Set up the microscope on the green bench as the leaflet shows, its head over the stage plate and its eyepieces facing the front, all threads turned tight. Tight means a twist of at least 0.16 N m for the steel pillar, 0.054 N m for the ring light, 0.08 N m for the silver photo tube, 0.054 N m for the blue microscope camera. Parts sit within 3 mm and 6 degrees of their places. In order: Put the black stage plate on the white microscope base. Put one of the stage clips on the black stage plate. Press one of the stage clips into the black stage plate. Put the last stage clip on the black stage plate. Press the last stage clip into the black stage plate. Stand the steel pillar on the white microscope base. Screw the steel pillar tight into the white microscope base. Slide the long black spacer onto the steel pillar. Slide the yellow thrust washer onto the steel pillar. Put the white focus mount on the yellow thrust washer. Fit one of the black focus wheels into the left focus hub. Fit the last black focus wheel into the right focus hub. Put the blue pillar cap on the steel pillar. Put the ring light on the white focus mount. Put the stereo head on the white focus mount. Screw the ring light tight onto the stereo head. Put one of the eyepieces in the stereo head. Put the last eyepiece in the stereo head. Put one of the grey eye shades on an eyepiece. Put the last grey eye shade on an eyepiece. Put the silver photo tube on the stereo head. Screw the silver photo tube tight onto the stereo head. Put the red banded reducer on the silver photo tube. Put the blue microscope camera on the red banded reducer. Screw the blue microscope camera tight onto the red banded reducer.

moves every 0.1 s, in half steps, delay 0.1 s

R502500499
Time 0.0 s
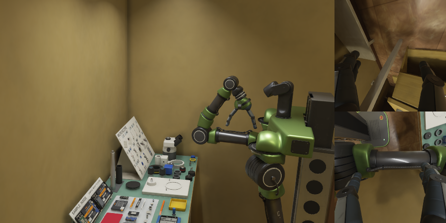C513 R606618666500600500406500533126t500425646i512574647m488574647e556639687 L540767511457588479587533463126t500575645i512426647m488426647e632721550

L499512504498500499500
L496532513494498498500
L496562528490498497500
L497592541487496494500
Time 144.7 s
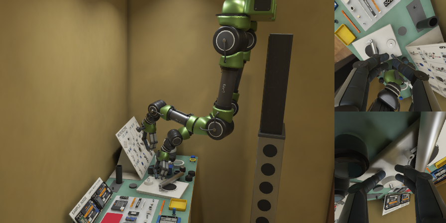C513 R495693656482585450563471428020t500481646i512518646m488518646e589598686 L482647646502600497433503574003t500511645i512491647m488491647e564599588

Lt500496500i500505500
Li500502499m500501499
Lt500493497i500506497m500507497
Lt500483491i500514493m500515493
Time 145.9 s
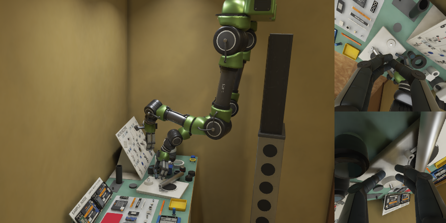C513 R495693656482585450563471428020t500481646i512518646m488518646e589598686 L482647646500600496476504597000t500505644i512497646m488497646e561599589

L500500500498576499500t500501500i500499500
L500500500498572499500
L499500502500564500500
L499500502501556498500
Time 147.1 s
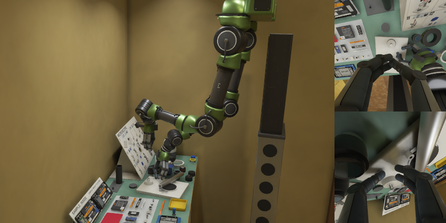C513 R495693656483585450563470428021t500480645i512519646m488519646e589598686 L482647646498600496538504593000t500506644i512497646m488497646e553598593

R502456501498502499500t500468501 L519516478498476493500t500519503i500481502m500480502
R503428503494516492500t500470501 L533528459496456486500t500526502i500474501m500472501
R508414500487534482500t500493500 L545538444494442479500i500478500m500477500
R520418497480550467500t500515499 L556548429492430477500
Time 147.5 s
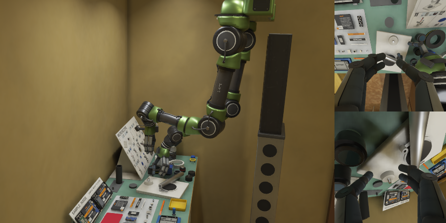C513 R495684656482584449556466425059t500450646i512526646m488527646e594599687 L486651640506600495518504598038t500529646i512474647m488474647e558599589

R524428497476562460500t500521499 L562552422491424474500
R524442497473566457500 L563554418491420472500
R524456497474568455500t500508499 L563556420491418472500
R525470499472568454500 L563558420491418472500
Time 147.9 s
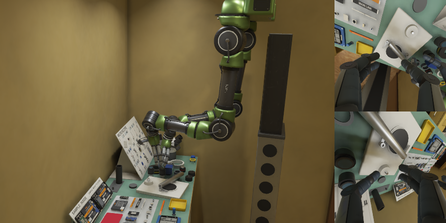C513 R500672656481580443510443418039t500470645i512527646m488527646e596599688 L498661625526596498468511594048t500533646i512469647m488468647e570599584

R525478499472570454500t500502500 L564558423491420472500
R525486499472570454500 L565560421491420472500
R525492499472568454500 L564562423491420474500
R528498498474568455500 L563568427491424474500
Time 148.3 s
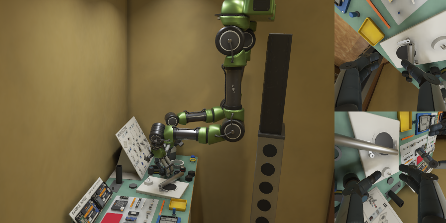C513 R504670655477575438462434435038t500472645i512527646m488527646e594599688 L509672612540591509431523569048t500533646i512468647m488468647e581599582

R527502500474568455500 L556570435492432479500
R528504498474568453500 L540568455494454486500
R527508500472568452500 L522558475496474493500
R527510500474568453500 L509540490
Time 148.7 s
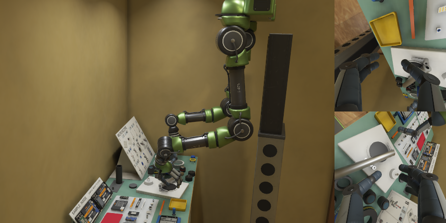C513 R508670655472573437429441463038t500472645i512527646m488527646e594599689 L515682605544588518418532548048t500533646i512468647m488468647e586598584

R525514499474568455500
R528518498474568455500
R528522498474570455500
R530528498474570453500
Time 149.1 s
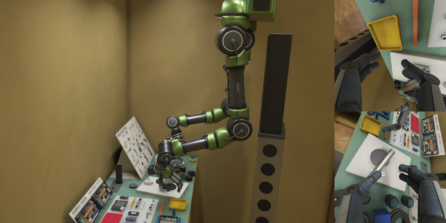C513 R512673655466571439408460504038t500472645i512527646m488527646e596599689 L515684605545588518418532547048t500533646i512468647m488468647e585598584

R527532500475568455500
R527538500477564456500
R523538498478560460500
R519534499482548468500
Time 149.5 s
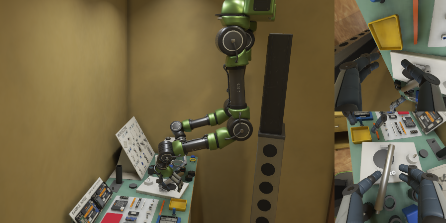C513 R516679654462573443411488544038t500472645i512527646m488527646e599599690 L515684605544588518418532547048t500533646i512468647m488468647e585598584

R515526500486536477500
R511514499493520488500
hold
hold
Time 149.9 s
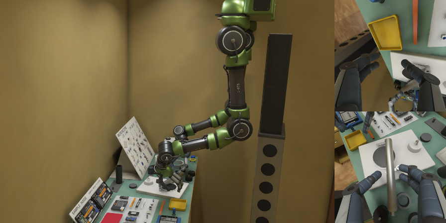C513 R517683654460573445419500558038t500472645i512527646m488527646e600599690 L515684605544588518418532547048t500533646i512468647m488468647e585598584

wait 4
L504498499
hold
hold
hold
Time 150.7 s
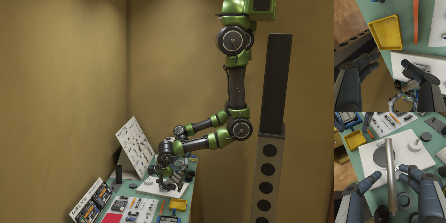C513 R517683654460573445419500558038t500472645i512527646m488527646e600599690 L515684605544588518418532547048t500533646i512468647m488468647e585598584

R502514501
R500530500498500501500
R500540500
R500540500
R502538501
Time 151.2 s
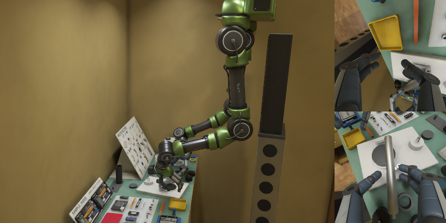C513 R517688654460572444419500558038t500472645i512527646m488527646e596599690 L515684605544588518418532547048t500533646i512468647m488468647e585598584

R504532501
R504522501
hold
hold
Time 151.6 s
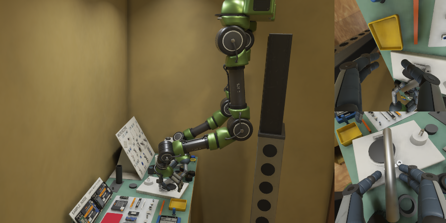C513 R518693654460572444419500558038t500472645i512527646m488527646e593599690 L515684605544588518418532547048t500533646i512468647m488468647e585598584

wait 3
R501500498
hold
hold
Rt500504500i500496500m500497500
Rt500505500m500496500
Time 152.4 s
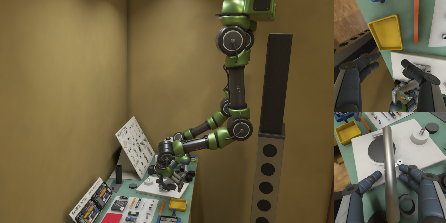C513 R517693654460573444419500558035t500474645i512525646m488526646e593599690 L515684605544588518418532547048t500533646i512468647m488468647e585598584

Ri500496500
Rt500505500i500496500m500496500
Rt500505500i500496500m500496500
Rt500505500i500496500m500495500
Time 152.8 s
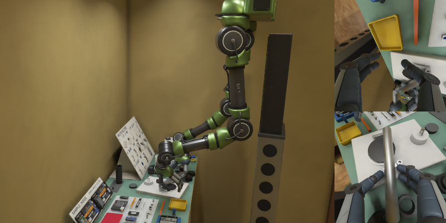C513 R517693654460573444419500558027t500479645i512521646m488524647e593599690 L515684605544588518418532547048t500533646i512468647m488468647e585598584

Rt500502500i500496500
Rt500499500i500496500m500495500
Ri500496500m500494500
Ri500501500
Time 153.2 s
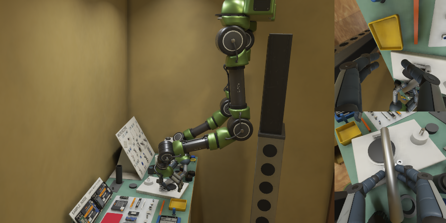C513 R517693654460573444419500558024t500479646i512518647m488522647e593599690 L515684605544588518418532547048t500533646i512468647m488468647e585598584

R502502499m500494499
Rm500493499
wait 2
Rm500493499
Rm500493499
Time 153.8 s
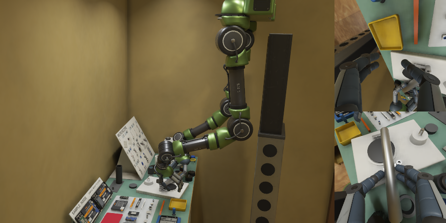C513 R517693655460573444419499558024t500479646i512519647m488520647e593599690 L515684605544588518418532547048t500533646i512468647m488468647e585598584

Rm500493499
Rm500493499
Rm500492499
hold
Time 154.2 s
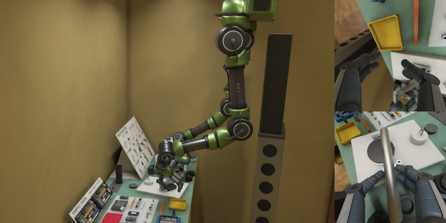C513 R517693655459573444419499558024t500479646i512519647m488519648e593599690 L515684605544588518418532547048t500533646i512468647m488468647e585598584

Rm500492499
Rm500491499
hold
Rm500491498
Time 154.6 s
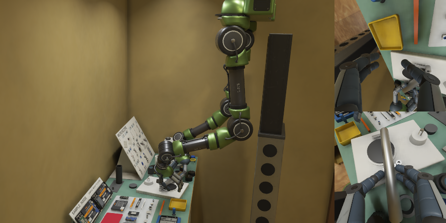C513 R517693655459572444419499558023t500479646i512519647m488518649e593599690 L515684605544588518418532547048t500533646i512468647m488468647e585598584

Rm500490498
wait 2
Rt500506498i500496499m500490496
Rt500520491i500485494m500480491
Rt500532483i500475489m500470485
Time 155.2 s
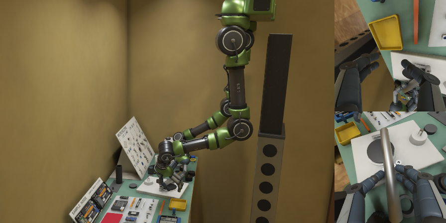C513 R517693655459572444419499558018t500481644i512516646m488516648e593599690 L515684605544588518418532547048t500533646i512468647m488468647e585598584

Rt500533481i500475488m500466482
hold
Rt500530483i500475488m500466482
R504494499
R505484497
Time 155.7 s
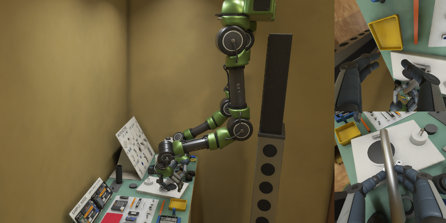C513 R517693654459572444419499558015t500483643i512516645m488516648e593599690 L515684605544588518418532547048t500533646i512468647m488468647e585598584

R504470499
R502456501t500527486i500478490m500469484
R502448501t500530484i500475488m500466482
R502442501500500500500
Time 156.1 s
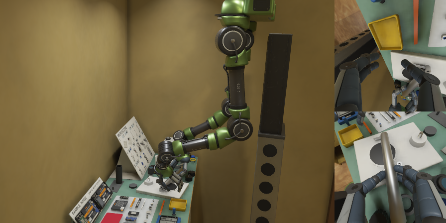C513 R517687654460573444419500558015t500483643i512516645m488515648e597599690 L515684605544588518418532547048t500533646i512468647m488468647e585598584

R502442501
R502448501
R502464501
hold
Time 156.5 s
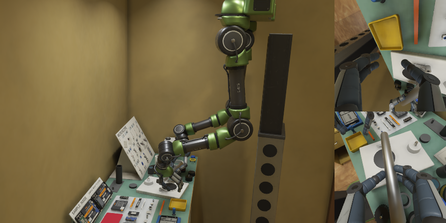C513 R517679654461573445419500558015t500483643i512515645m488515648e602599689 L515684605544588518418532547048t500533646i512468647m488468647e585598584

hold
hold
R501476498501498502500 L502520501
R499456498504494507500 L502540501
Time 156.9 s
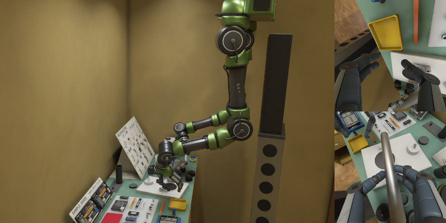C513 R517678654460573444419500558015t500483643i512515645m488515648e603599689 L515684605544588518418532547048t500533646i512468647m488468647e585598584

R492448498509484513500 L502554501
R488456497513476520500 L500552500
R485464496518470524500 L500544500
R483470495519470526500 L500536500
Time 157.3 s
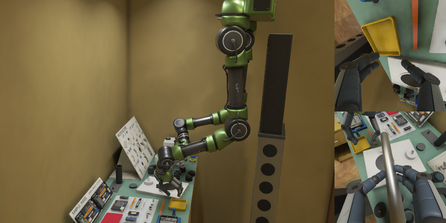C513 R515670654460573445413488548015t500483643i512515645m488515648e604599689 L515693605545588518418532547048t500533646i512468647m488468647e581598584

R483472495519468526500 L502522501
R485474496519468526500
R485476496520468525500 L507502504
R485478496520468525500 L510500507
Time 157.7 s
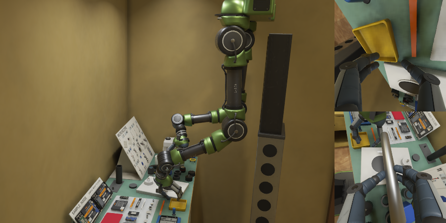C513 R513666653459574446409472531015t500483643i512515645m488515648e603599689 L515696605545588518418532547048t500533646i512468647m488468647e580599584

R485478496520468525500 L512500510
R485478496519468526500 L514500510
R485478496519470526500 L519500512
R485480496519470526500 L525500514
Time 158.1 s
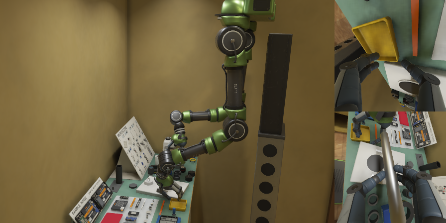C513 R509663652458574447410456509015t500483643i512515645m488515648e602599689 L516696606544588518417532547048t500533646i512468647m488468647e581598584

R486480498520468525500 L528500517
R488480499520468525500 L532500520t500499500
R487480500518468524500 L533500522
R488480499517468526500 L533500522
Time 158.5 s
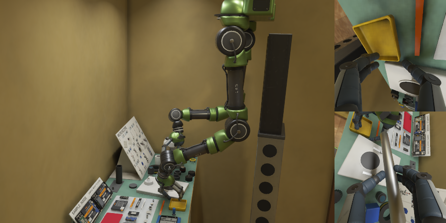C513 R506661651457574449418444487015t500483643i512515645m488515648e601599689 L517696606542589517416531545050t500535646i512468647m488468647e584598583

R485480500519468526500 L533500522t500497500
R488480499520468525500 L533500522t500496500
R486480498520468525500 L533502522t500495500
R488480499520468525500 L534502520
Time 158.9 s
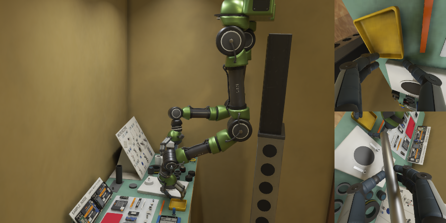C513 R503658650456574449431436466015t500483643i512515645m488515648e601599689 L519696608542589517416531545051t500536646i512468647m488468647e586598582

R488480499520468525500 L530502519t500494499
R488480499520468525500t500529484i500475487m500466481 Lt500493499
R488480499520468525500 Lt500492499
R486480498520468525500
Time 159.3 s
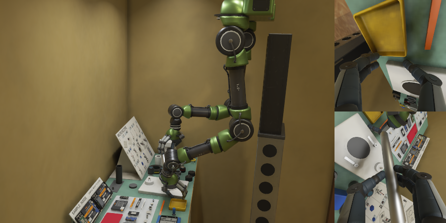C513 R500655650456574450451433444015t500483643i512515645m488515647e601599689 L521696609542589518416531545051t500536645i512468647m488468647e587597582

R486480498520468523500 Lt500492500
R487482496520468523500 Lt500491500
R488482497520468523500
R488482497520468525500 L513500506
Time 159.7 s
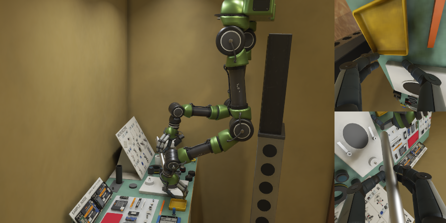C513 R497652649455574450470435430015t500482643i512515645m488515647e600599688 L522696610543588518417531546046t500532646i512468647m488468647e587597582

R488482497520468525500
R487482496522468523500 Lt500498500
R487482496522468523500 Lt500500499
R485482496522468523500 Lt500502500
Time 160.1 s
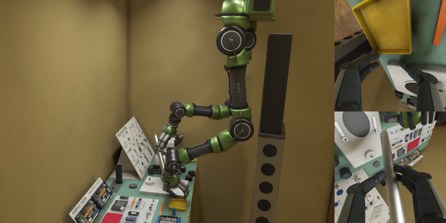C513 R495650648455575451495444417015t500482643i512515645m488515647e601599688 L523696610544588518418532547043t500528645i512468647m488468647e587598582

R485482496520468523500 Lt500503500
R487484494520468523500 Lt500503500
R487484494520468523500 Lt500504500
R487486496522468523500 Lt500504500
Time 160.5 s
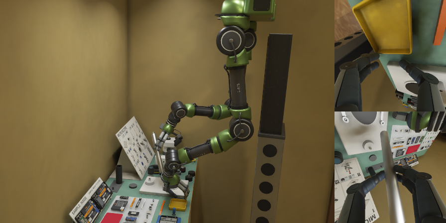C513 R492647647454575452518455412015t500482643i512515645m488515647e602599689 L523697610544588518418532547045t500530645i512468647m488468647e587598582

R487486496522468523500 Lt500504500
R487486496522468523500 Lt500504501
R487488496522468523500 Lt500504501
R487488494522468523500
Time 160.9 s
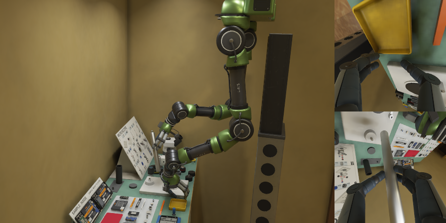C513 R489646647453575453538469413015t500483643i512515645m488515647e602599689 L523696610544588518418532547047t500532645i512468647m488468647e587598582

R489494495522468523500t500529485 Lt500503500
R488500497520470523500 Lt500503500
R492516498516478517500
R496528499509486511500
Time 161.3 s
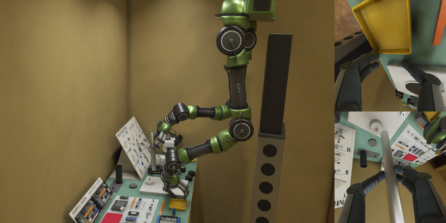C513 R486646646452575454558488419015t500483643i512515645m488515647e603599689 L523696610544588518418532547049t500534645i512468647m488468647e587598582

R500528500
hold
R502502501499500502500
hold
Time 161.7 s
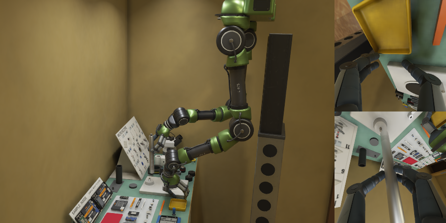C513 R486650646452575454560490421015t500482643i512515645m488515647e603599689 L523696610544588518418532547049t500534645i512468647m488468647e587598582

Lt500501501
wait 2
Lt500500499
R504496501 Lt500500499
R504494501
Lt500499500
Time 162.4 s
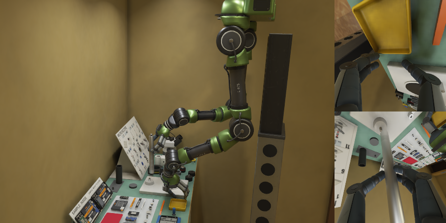C513 R486650646451574454560490421015t500483643i512515645m488515647e604599689 L523697610544588518418532547049t500534645i512468647m488468647e587598582

hold
hold
L505498504
L509498505
L512498508
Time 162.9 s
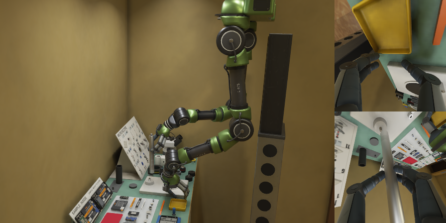C513 R486650646451574454560490421015t500483643i512515645m488515647e604599689 L523696611544588518418532547048t500533645i512468647m488468647e587598582

L516500509
hold
R503498503502498501500 L514498508
R503502505 L513494504
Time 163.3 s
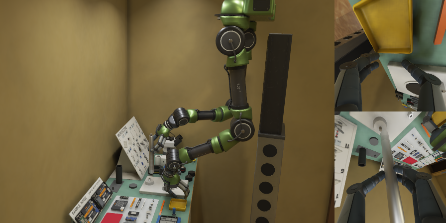C513 R486650645452575454560491421015t500483643i512515645m488515647e604599689 L524696611543588518417531546049t500534645i512468647m488468647e588597581

R502506507499496502500 L512486501
R500508506497494503500 L510470501t500497501
R501510504497494503500t500529486i500474486m500466480 L506452502t500496500
R501512504499494504500 L495436503504502501500
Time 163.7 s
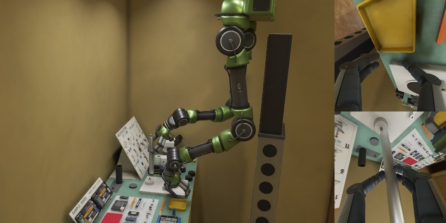C513 R485651646452574453562491422015t500482643i512515645m488515647e604599689 L525694610544588518417532546049t500534646i512468647m488468647e590597581

R499512502499494502500 L478426504505502504500
R499510504499494502500t500530485i500476488m500467482 L443426504508500509500t500501500
R497512503499494502500 L408430507513498514500
R497512503499494504500 L379440508515498519500
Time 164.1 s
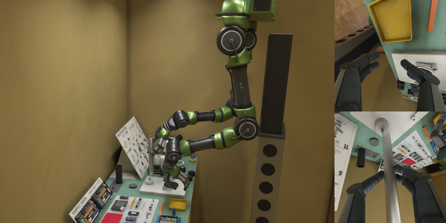C513 R485654647453573451565491425015t500481644i512514644m488514647e603599689 L517681611540589521416526548047t500532646i512468647m488468647e590597582

R498510501 L368450510515496521500
L362460510515496521500
R504500501 L361468512515496521500
L368476510515496519500
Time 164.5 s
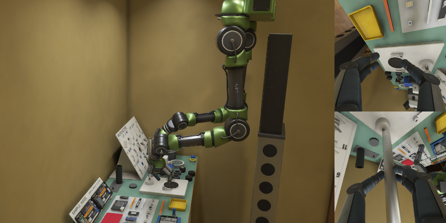C513 R484655647453572450567492426015t500481644i512514644m488514647e603599689 L493673613529591530413512548048t500533646i512468647m488468647e576599584

L381482509512496516500
R502496501500498500500 L407488506509498513500
L434490506507498510500
L463494504
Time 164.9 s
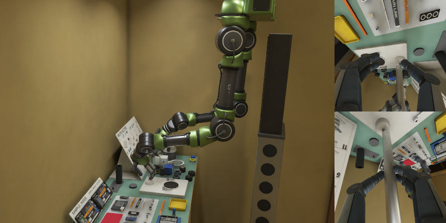C513 R484655647453572449567492426015t500481644i512514644m488514647e603599689 L475671615522591536412502547048t500533646i512468647m488468647e563599585

hold
hold
L502498501499500502500
hold
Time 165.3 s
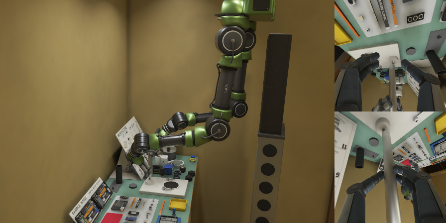C513 R484655647453572449567492427015t500481644i512514644m488513647e603599689 L473671615520590538411500546048t500533646i512468647m488468647e562599585

hold
R502498501501500502500
R502500501503500503500
R502502499505500504500
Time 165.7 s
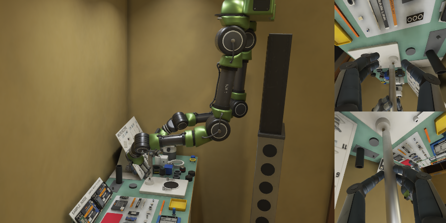C513 R484656647453573450567493426015t500481644i512514644m488513647e603599689 L473671615520591537411500546048t500533646i512468647m488468647e562599585

R502502499505500504500 L504498499
R501500498505500504500
R502500499505500504500
hold
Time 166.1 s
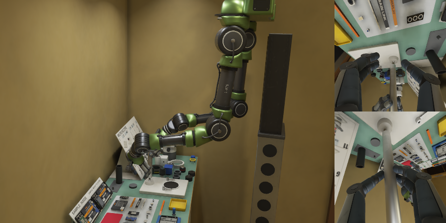C513 R484656646452573452568496426015t500481644i512514644m488513647e603599689 L473671615520591537411500546048t500533646i512468647m488468647e562599585

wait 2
Rt500531484m500469482
R502496501
hold
R502498501
R502502501
R502506501
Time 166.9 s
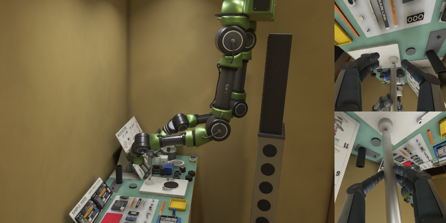C513 R484657646451573453567497426015t500481644i512514644m488514647e603599689 L473671615520591537411500546048t500533646i512468647m488468647e562599585

R502512501
R502514501
R504516501
R504512501
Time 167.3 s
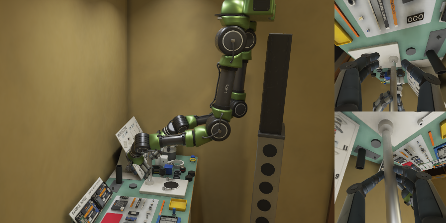C513 R484660646451573453568497426015t500481644i512514644m488514647e602599689 L473671615520591537411500546048t500533646i512468647m488468647e562599585

hold
hold
hold
R504500499500522500500
R505500497500544500500
